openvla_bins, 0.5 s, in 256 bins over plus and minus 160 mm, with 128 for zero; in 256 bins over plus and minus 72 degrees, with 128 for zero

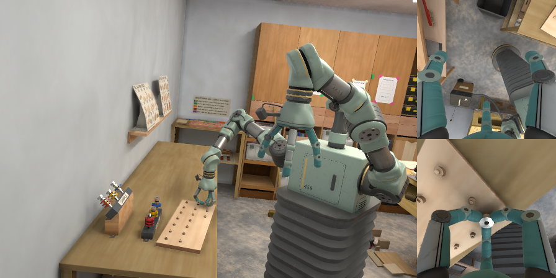R -15 334 1652, -10 97 21, 98 7 17, 19, tips 0 -18 131, 15 8 131, -15 8 132. L 197 56 801, -10 97 22, -69 -22 69, 142, tips 0 82 147, 71 -41 147, -71 -41 147. Base. Camera 711, 10 -97 -22

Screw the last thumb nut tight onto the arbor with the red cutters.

105 81 79 131 97 121 7 128 128 128 128 128 128 128 128 128 128 128 128 128 128 128 255 128 128 128 128 128 128 128 128 128 128 128 128
